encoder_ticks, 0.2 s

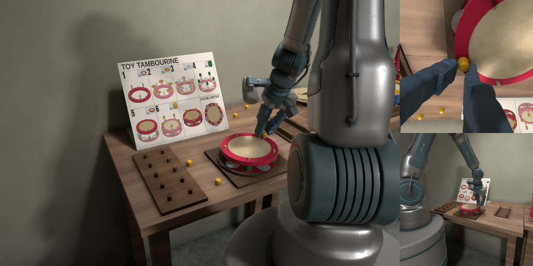R joints 21 20 129 33 22 -47, 475 -112 72, 27 12 -96, 3 99 13, 15. Torso joints 45. Camera -230 273 491, 85 -23 -48, -27 -96 -1
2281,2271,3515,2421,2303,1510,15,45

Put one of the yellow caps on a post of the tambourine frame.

2281,2273,3516,2425,2300,1506,14,45
